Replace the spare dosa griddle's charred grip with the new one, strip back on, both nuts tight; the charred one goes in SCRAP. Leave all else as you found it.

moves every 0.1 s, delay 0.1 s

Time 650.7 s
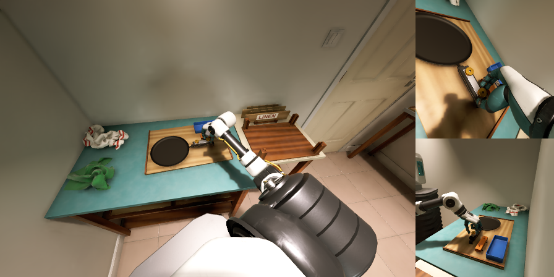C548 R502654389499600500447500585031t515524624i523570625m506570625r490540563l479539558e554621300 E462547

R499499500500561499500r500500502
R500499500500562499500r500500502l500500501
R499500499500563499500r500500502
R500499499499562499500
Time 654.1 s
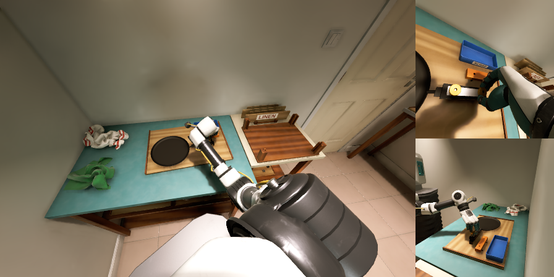C548 R503655389500600499512501599017t516531624i523564625m506563623r490542556l478542551e535627296 E462547

R498498498501441501500
R498498498501442501500
R498498498500444501500t500513496r500501500
R498498498500446501500
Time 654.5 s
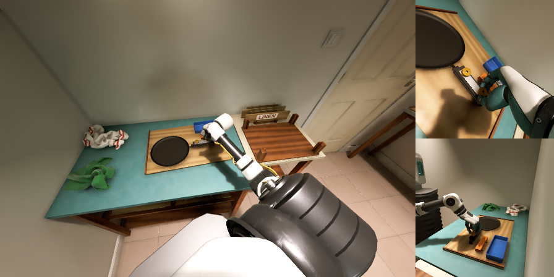C548 R502655389501600500439501579017t516532624i523564625m506564623r490542556l478542551e555620301 E462547

R498498498500447501500
R498498498500447501500
R498498498500447500500
R498498497500451501500
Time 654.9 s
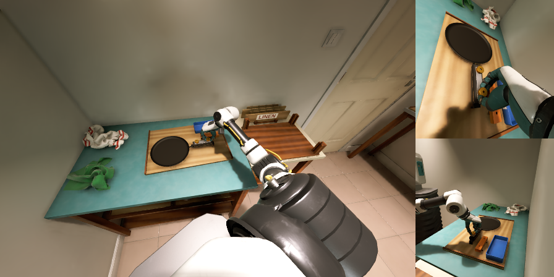C548 R503654389500600500401500513017t515532624i523564625m506564624r490543556l478542551e551610315 E462547

R498498497500457501500t501512496m500496499
R498498496500470501500t500505499i500498500m500498500
R498498496500483500500t500499500i500501500m500501500
R498498497500495499500t500498500i500503500m500503500
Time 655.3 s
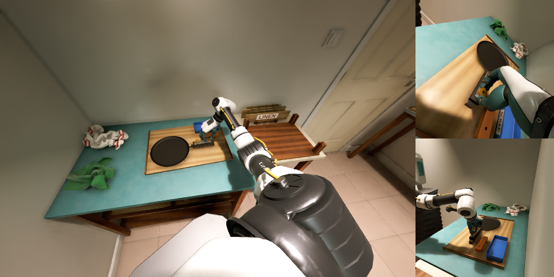C548 R503654389499600500407499464018t515530624i523564625m506563624r490543556l478542551e540604323 E462547

R499498497500503499500t500498500i500505500m500505500
R499498498500514499500i500503500
R501498498500524499500m500501500
R501498499500536500500
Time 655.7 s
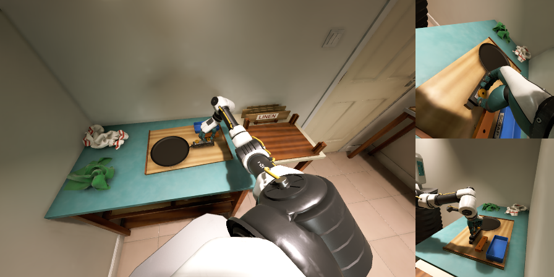C548 R502654388500600500405500467026t515526624i523568625m506568624r490543556l478542551e541605322 E462547

R501497499500546500500t501501499
R500497498500552500500
R499497498500553501500t500498500i500501500m500501500r500498502l500499502
R499498498501553501500t500497501i500502501m500502501r500497504l500499503
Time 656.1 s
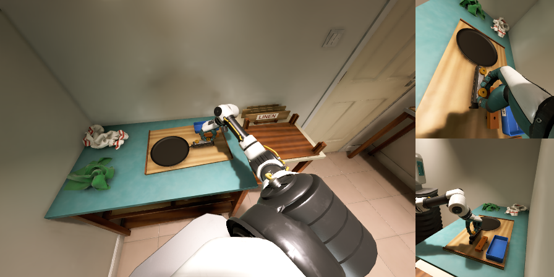C548 R502654389501600500405501531025t515527623i523568625m506567624r490543556l478542551e558613309 E462547

R499498499501552500500t500497501i501502501r500498507l501498506
R499499499500554500500t500498500m500502501
R499499500500556500500r500500503l500500503
R500499499500559500500t500499500r500500502l500500502
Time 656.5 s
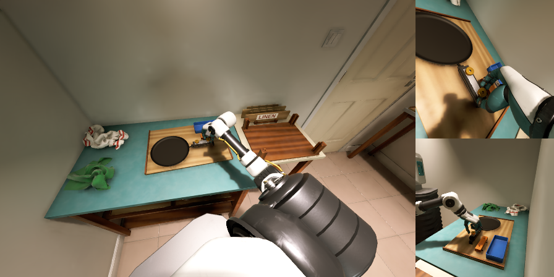C548 R502654389499600500446500584030t515524624i524570626m506569625r490541563l479540557e553622299 E462547

R500499499500560499500r500500502l500500502
R500499499499561499500
R499499499499560499500r500500502
R499499499499560499500
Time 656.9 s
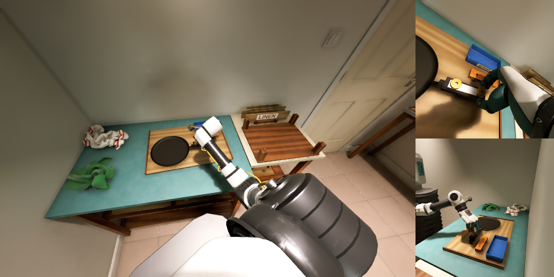C548 R503654389499600500512500599031t515523624i524570626m506570625r490540565l478540559e536627295 E462547

R499499499499561499500l501499501
R499499499499561499500
R499499499499560499500
R500499498499558499500i500499500
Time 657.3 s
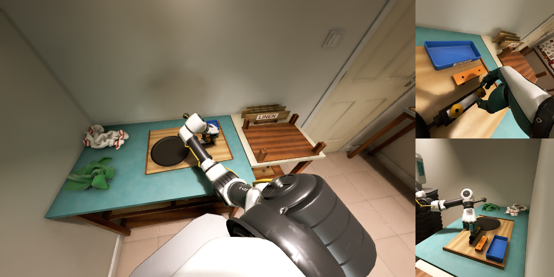C548 R503654389499600501584501554031t515523624i524570626m506570625r490540566l479539560e513619304 E462547

R500498498499551499500t500505499i499497499m500498500r500500499l500500499
R500498498500539499500t500503500i500498500r499500500l500501500
R500498498500523500500t500506499i500497499r500500499l500500499
Rt501510498i500494499m500496499r500500497l500500498
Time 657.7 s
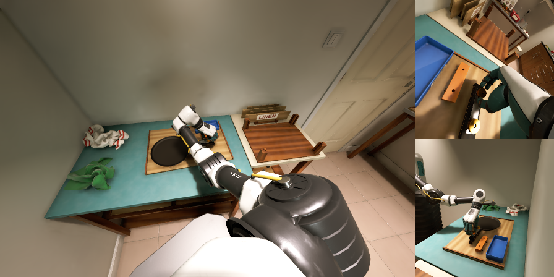C548 R503654389500600500600500499027t515526624i523568625m506569625r490540566l479539559e506609313 E462547

Rt502516496i499492498m500493498
Rt501511497i499495499m500495498r500500497l501500497
Rt501512497i499496499m500497499r500500497
Rt501512497i499495499l501501497
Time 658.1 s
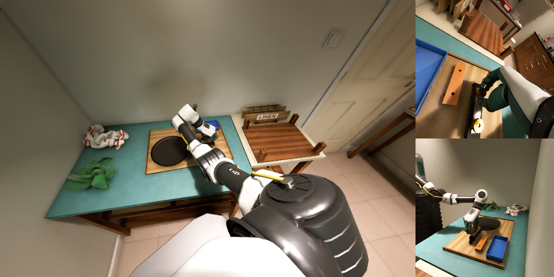C548 R503654389500600500600500491018t515530623i523563624m506563623r490540563l479539557e505607315 E462547

Rt501514496i499493498m500497499r500500497
Rt501515496m500496499r500500497l500500498
Ri499493498l500500498
Rr500501497l500500498
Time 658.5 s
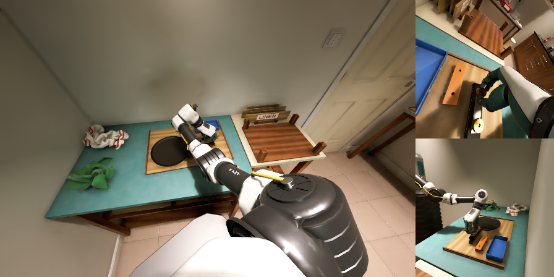C548 R503654389499600500600501491017t515530624i523563624m506562623r490540559l479540553e505607315 E462547

Rl500501498
R502498499500493500500
R502498499500482500500r499501499l500501499
R502499499500466500500
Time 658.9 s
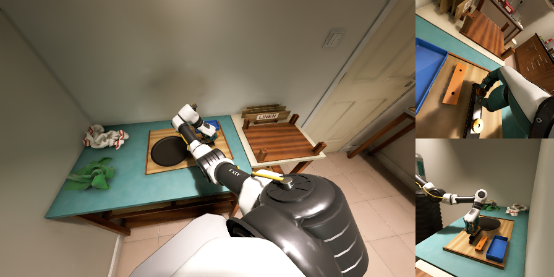C548 R503654389499600500600501500017t515530624i523563624m506562623r490541557l479541551e506610313 E462547

R501499500500452500500
R501499500501442499500t501516495r500502499l500501500
R501498500501439499500
R501498500501438499500
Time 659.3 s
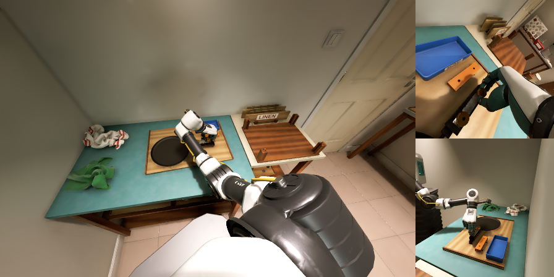C548 R503654389499600500578501562017t515530624i523563624m506562623r490543556l478542551e517622302 E462547

R500498500501438500500
R500498500501437500500
R499498500501437500500
R499498500501437500500
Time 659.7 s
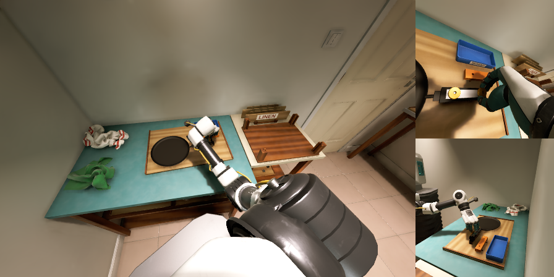C548 R503654390500600499520501598017t515530624i523563624m506562623r490543556l478542551e531627297 E462547

R498498500501438500500
R498498499501439500500
R498498499501442501500
R498498499500445501500
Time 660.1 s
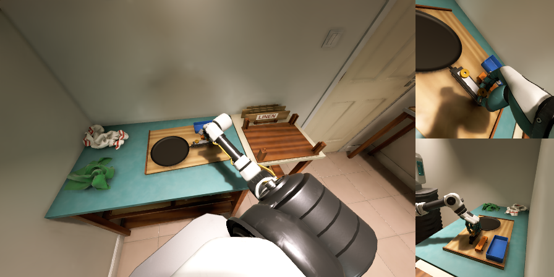C548 R502654390501600500436501577017t515530624i523563624m506562623r490543556l478542551e555619302 E462547

R498498498500446501500
R497498498500446501500
R498498498500446501500
R498499498500445501500t502513497i500494499m500497500
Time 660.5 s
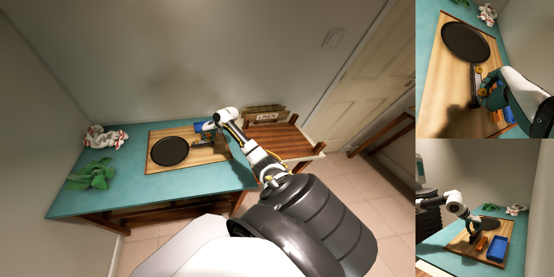C548 R502654389501600500402501518017t514530624i523563624m506562623r490543556l478542551e553611313 E462547

R497499497500450501500t502514496i500493498m500496499
R497498497500458501500t502515496
R498498497500472500500i499494498
R498497497t503516495m500497499
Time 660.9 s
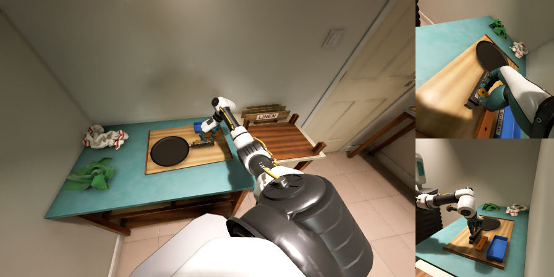C548 R502654389499600500406499466017t514530624i524562624m506562624r490543556l478542551e542605322 E462547

R499496497
R499495497
R499495498
hold
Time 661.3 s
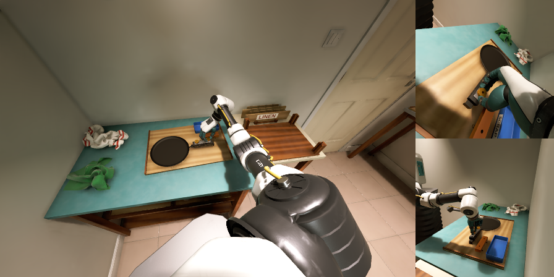C548 R502653389499600500409499460017t514530624i524562625m506562624r490543556l478542551e538603324 E462547

R499497498
hold
hold
R499494498501502500500
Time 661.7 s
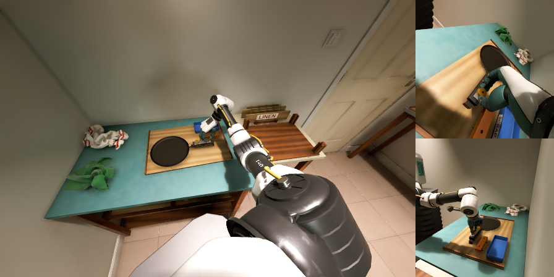C548 R502653389500600500408500460017t514530624i524562625m506562624r490543556l478542551e538603324 E462547

R499490497501504500500
R501489493500507500500
R504492487500510499500t503512497
R507496479500513499500t503508498i499494499m500497499
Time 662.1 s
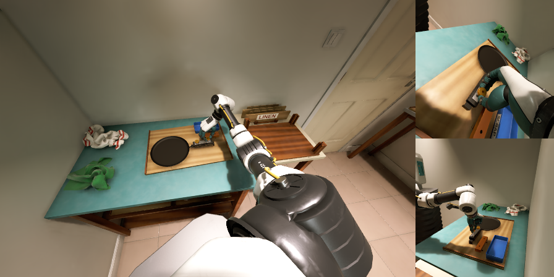C548 R502651387500600500406500465017t515531623i524563625m506563624r490543556l478542551e541604323 E462547

R509498472500515500500
R509501469500516500500
R508505471500516501500t501511497
R505510475500517500500i498493498m499496499
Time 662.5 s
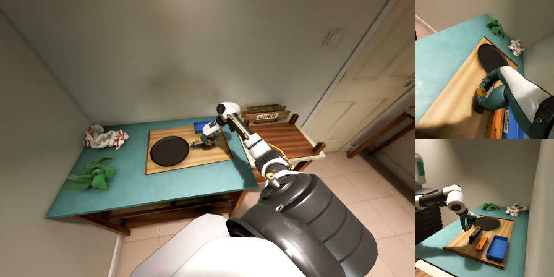C548 R505651378500600500401500484018t516531624i524564625m506563624r490543556l478542551e558608314 E462547

R504515480500517500500t501513496i498491497m499495498
R502519485500517500500t502514496i498490497m500494498
R502522489500516501500i499490497
R501523494500514501500
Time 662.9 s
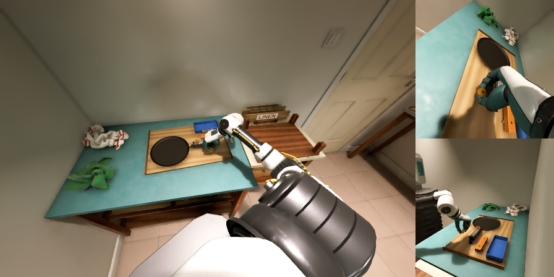C548 R506657371500600500400500506017t516531624i523563625m506562624r490543556l478542551e571609305 E462547

R500521497500511500500
R500516499500508500500
R499511499500506500500t501511497i499493498m500496498
Rt500504499i500498499m500499499
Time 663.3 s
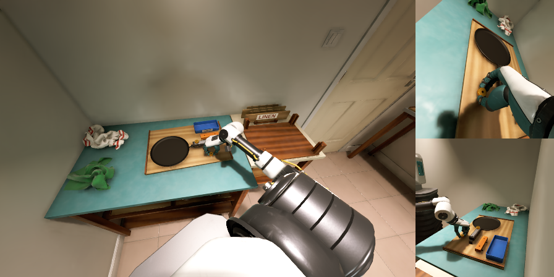C548 R507665370499600500402499520017t516531624i524563625m506562624r490543556l478542551e572613299 E462547

Rt500499500i500501500m500501500
Rt500497500i500504500m500503500
Rt500495500i500505500m500505500
Rt500494500i500506500m500507501r500498504l501498502
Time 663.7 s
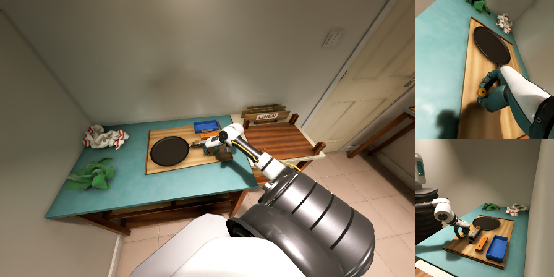C548 R507666370499600500402499522023t516527624i524566625m506565624r490543556l478542551e571613299 E462547

Rt500496500m500505501l500499503
Rr500498507l501498506
Rr500500504
Rr500500502l500500503
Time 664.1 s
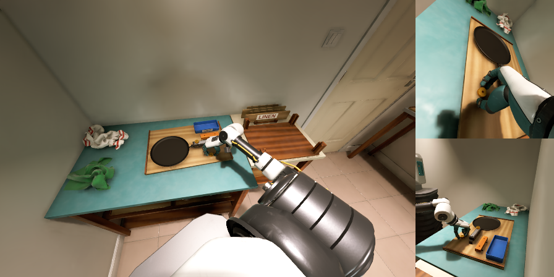C548 R507666370499600500402499522032t515523624i524571625m506570625r490541562l479539557e571613298 E462547

Rr500500502l500500502
Ri499500500r500500502l500500502
hold
Rr500500502
R500497500500501500500
R499493500500503500500r500499501
R499488499501507500500
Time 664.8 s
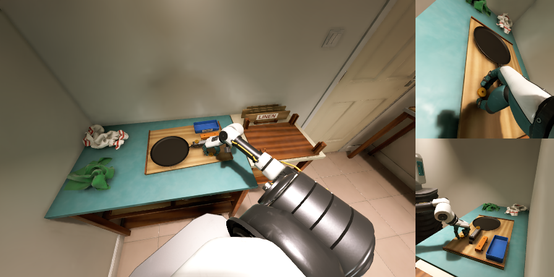C548 R507666370499600500403499522032t515523624i523571625m506570625r490541565l478539559e571613299 E462547

R499482499501510500500
R499478499500514500500
R498475501500517500500
R495475502500518500500
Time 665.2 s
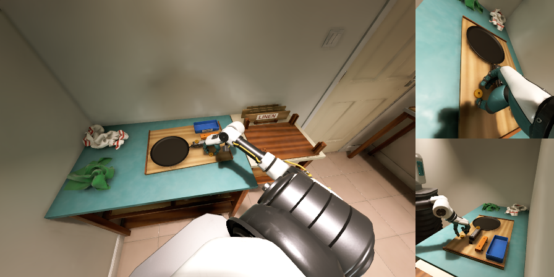C548 R507659370499600500407499537032t515523624i523571625m506570625r490540566l478539559e576610298 E462547

R493476504500519500500
R490479506500519500500t500498500i500501500m500502500
R487483508500520500500
R484487510500519499500
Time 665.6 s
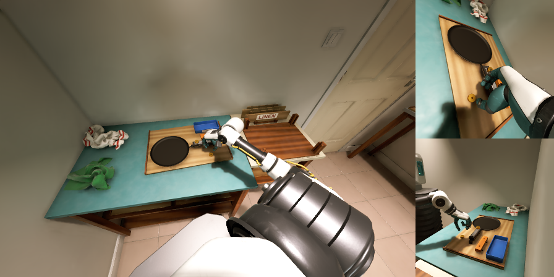C548 R505652372499600501417499556032t515523624i523571625m506570625r490540566l478539559e575611297 E462547

R481490512500519499500
R479493513500519499500
R478496515500519500500
R477497515500518500500
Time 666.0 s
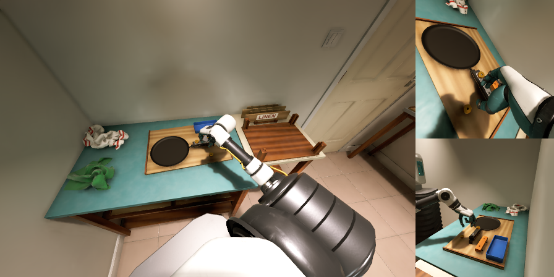C548 R498648376500600500434500575035t515521624i523572625m506572625r490540566l478539559e560621296 E462547

R476498516500518500500
R477498514500517499500
R480499512501515499500
R485499509501511499500
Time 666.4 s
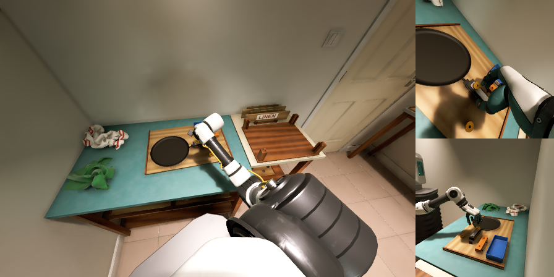C548 R490648383499600500454500589035t515521624i523572625m506572625r490540566l478539559e539626296 E462547

R490500506501508500500
R495500503500512500500
R498500500500521500500
R500499499500535500500
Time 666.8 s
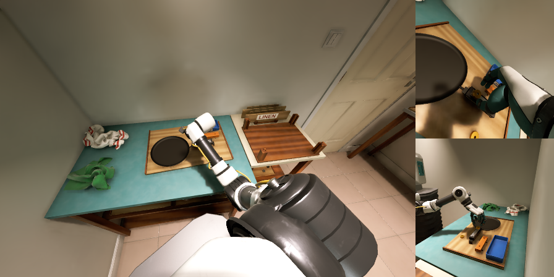C548 R486648386500600500467500595035t515521624i523572625m506572625r490540566l478539559e529627296 E462547

R499498498500548500500
R499498498500557500500
R499498499500561499500
R500498499500562499500
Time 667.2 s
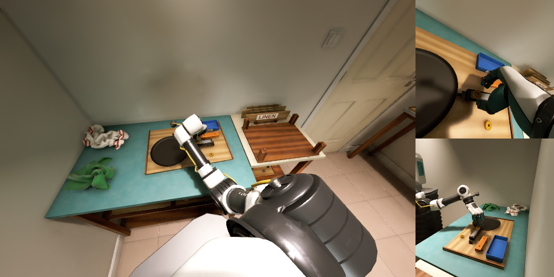C548 R485648386499600499523501597035t515521624i523572625m506572625r490540566l478539559e515626294 E462547

R500498500500562499500
R500498499501557499500
R500497499501547499500
R501497498500531499500
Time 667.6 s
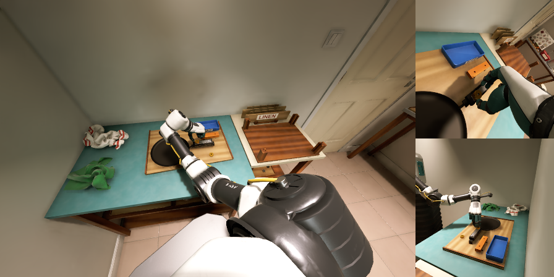C548 R486649386500600500590500544035t515521624i523572625m506572625r490540566l478539559e498613305 E462547

R501497498500516500500
R501498498
hold
hold
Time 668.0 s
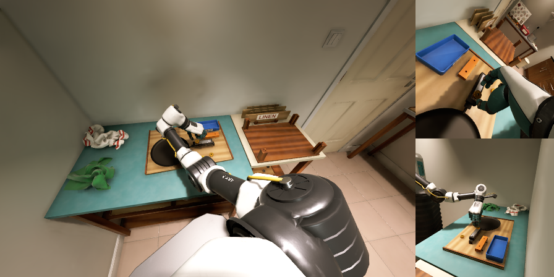C548 R486648386500600500597500525035t515521624i523572625m506572625r490540566l478539559e496610307 E462547

R500500499500501500500t500502500i500499500m500499500
R500502499500504500500t500508499i500496499m500497499r500500499l501500499
R500504499500508500500t500503500i500499500m500499500r499500500l501500500
R500505498500511500500t500508498i500496499m500496499r500500498l500500499
